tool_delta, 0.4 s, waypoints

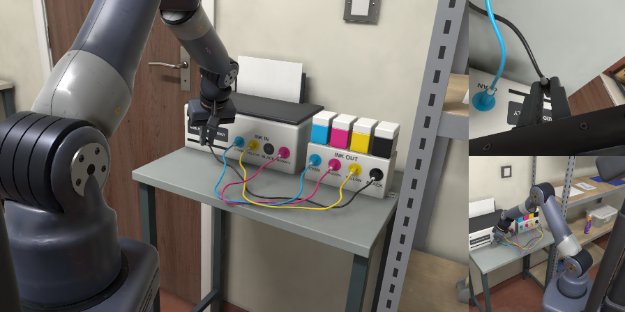R -61 378 1040, -15 90 40, -94 0 -34, 12. Camera 458, 1 38 93, 100 -3 0

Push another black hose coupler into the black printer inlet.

R537485438518500538488
